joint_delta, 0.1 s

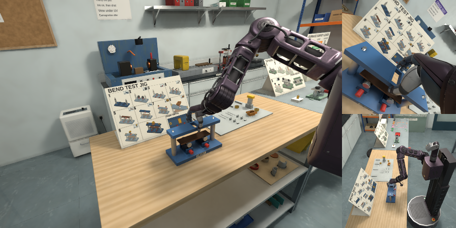R joints 121 0 -128 111 65 -73 133, 493 40 134, 19 -5 -98, 95 -26 19, 51, tips 12 7 104, 20 70 105, 5 70 105, -9 35 47, -18 35 43. Torso joints 654. Base. Camera 115 511 472, 67 -61 -43, -69 -72 -6

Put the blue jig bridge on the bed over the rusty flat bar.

R491497496500492498508485t501521497i499488499m500490498r500500500l500500500 B500500500
